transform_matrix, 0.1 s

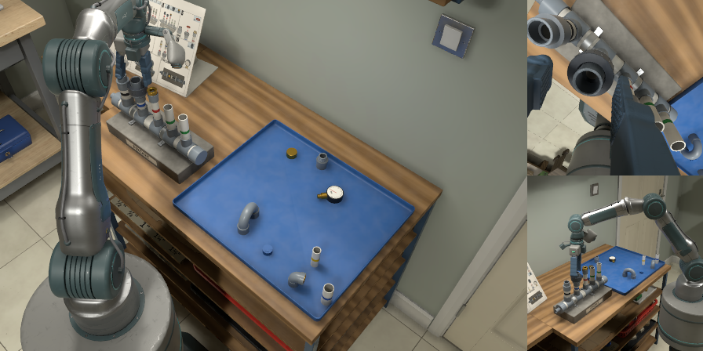R 516 377 236, 0 0 -100, 44 -90 0, 65. Base. Camera -138 -607 1209, 48 40 -78, 65 -76 1
matrix: 0.896 0.445 -0.003 0.516 0.445 -0.896 0.001 0.377 -0.003 -0.002 -1.000 0.236; gripper: 0.065
base: 0.000 0.000 0.000

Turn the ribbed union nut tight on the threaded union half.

matrix: 0.895 0.447 0.004 0.515 0.447 -0.895 0.000 0.377 0.003 0.002 -1.000 0.217
